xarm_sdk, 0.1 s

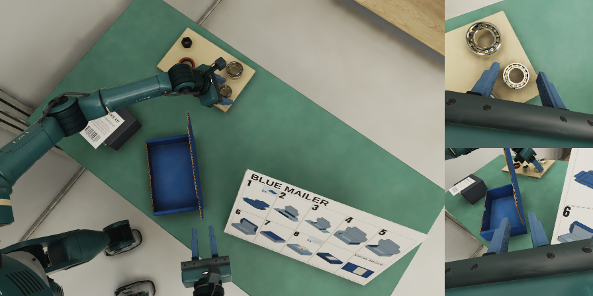R 462 50 161, 16 89 -42, 99 -17 0, 30. L 643 434 38, 57 -1 -82, -2 -100 0, 62. Base. Camera 512 52 1058, 7 21 -98, 95 -30 0
right.set_servo_cartesian([462.1, 50.5, 161.3, 179.8, -65.3, 80.3])
right.set_gripper_position(235)
left.set_servo_cartesian([642.8, 434.3, 38.1, 179.8, -34.5, -1.0])
left.set_gripper_position(482)
base.move(0.0, 0.0, 0.0)

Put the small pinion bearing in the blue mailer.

right.set_servo_cartesian([462.4, 50.5, 161.1, 179.9, -65.3, 80.2])
left.set_servo_cartesian([645.6, 436.5, 29.1, 179.9, -34.6, -0.9])
base.move(-0.1, 0.1, 0.0)
